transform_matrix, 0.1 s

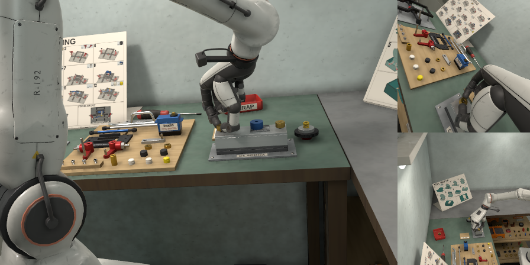R 532 -148 56, 2 1 -100, 72 69 2, 5, tips 24 47 155, 25 84 157, 9 64 89, -14 61 80, -31 60 72. Base. Camera -377 -433 400, 88 33 -34, 31 -94 -11
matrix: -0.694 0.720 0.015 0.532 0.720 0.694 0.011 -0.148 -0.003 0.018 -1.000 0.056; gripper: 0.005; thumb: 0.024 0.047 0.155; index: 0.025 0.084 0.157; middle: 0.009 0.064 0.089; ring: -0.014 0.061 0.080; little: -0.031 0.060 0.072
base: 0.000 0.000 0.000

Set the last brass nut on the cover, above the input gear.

matrix: -0.694 0.720 0.016 0.532 0.720 0.694 0.010 -0.148 -0.004 0.019 -1.000 0.054; gripper: 0.000; thumb: 0.025 0.054 0.152; index: 0.026 0.077 0.154; middle: 0.009 0.063 0.090
